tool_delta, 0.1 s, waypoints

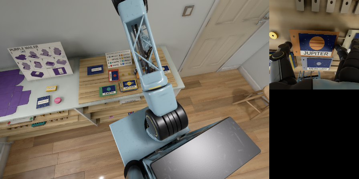R 90 890 690, 1 100 1, 98 -1 20, 148, tips 0 -88 176, 30 120 161, 0 83 178, -30 121 160. Camera 940, 0 87 49, 100 0 0

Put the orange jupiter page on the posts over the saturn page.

R463458467501500500485t500505502i500492506m500493501r500495504
